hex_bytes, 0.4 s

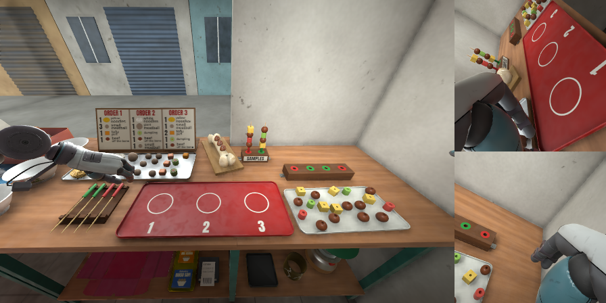R 648 238 284, 0 100 0, 17 0 98, 119, tips 21 -14 152, 30 130 154, 6 130 155. L -382 396 404, -4 92 38, -98 4 -21, 8, tips 22 -38 153, 24 -78 155, 8 -54 93. Base. Head 10 34. Camera 508, 0 56 83, 100 0 0

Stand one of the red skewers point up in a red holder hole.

80080080080080080000080080080080080080080080080086EAFC9DD872782A00EED800800800800800800800800800800800800800800
